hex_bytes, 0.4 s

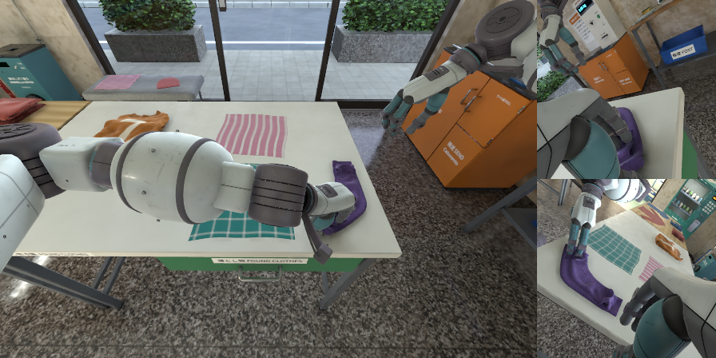R 378 339 497, -1 100 0, -100 -1 -3, 31, tips 21 32 153, 30 83 155, 6 84 154. L 147 450 260, 12 99 9, -81 15 -57, 44, tips 21 -26 153, 30 -90 155, 6 -90 155. Base. Head 0 48. Camera 1276, 0 74 67, 100 0 0

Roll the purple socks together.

800800800800800800BD98008008008008008008008008007FC7D780F800800800BF38027AB803800869801800870801800800800800800
